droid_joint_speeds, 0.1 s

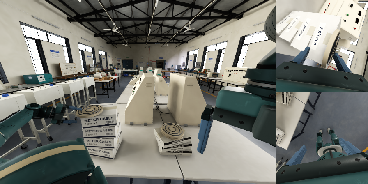R joints 129 11 -82 98 131 -98 93, 287 27 524, 0 0 -100, 0 -100 0, 110. L joints 103 128 -94 61 142 -77 7, 165 742 353, 89 -13 -45, 44 -8 89, 80. Torso joints 486. Camera 93 68 680, 65 70 -29, 73 -68 0

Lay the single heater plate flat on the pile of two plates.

[0.00, 0.00, 0.00, -0.01, 0.00, -0.01, 0.00, 0.00, 0.65, 0.03, -0.09, -0.17, 0.04, -0.18, -0.11, 0.34, -0.003]
